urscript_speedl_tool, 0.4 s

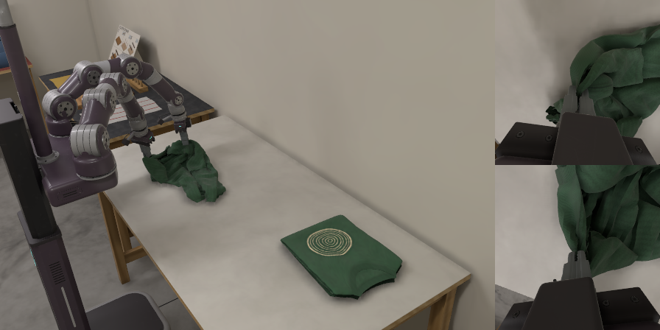R -515 1036 1942, 3 98 20, 89 7 -44, 3. L -351 1034 2039, 10 99 5, 2 5 -100, 7. Base. Camera 1137, -3 50 87, 100 6 0

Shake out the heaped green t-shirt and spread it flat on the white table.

speedl(in_tool([-0.043, 0.002, -0.041, -0.04, -0.12, 0.43]), a=5) # right
rq_move(241) # right
speedl(in_tool([0.019, 0.018, -0.021, 0.08, 0.10, -0.44]), a=5) # left
rq_move(241) # left
set_base([0.000, 0.000, 0.000])
